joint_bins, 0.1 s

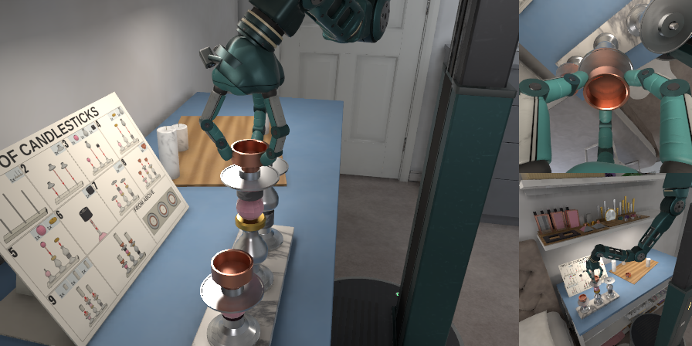R joints -74 30 83 -27 -83 -139, 268 469 1029, -1 0 -100, -88 -47 0, 52, tips 0 -33 151, 30 17 152, -30 17 152. Torso joints 835. Base. Camera 112 1040 1285, 21 -87 -45, -97 -24 1

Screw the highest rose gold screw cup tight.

126 137 112 115 108 167 64 128 128 128 128 128 128 128 129 129 128 128 128 128
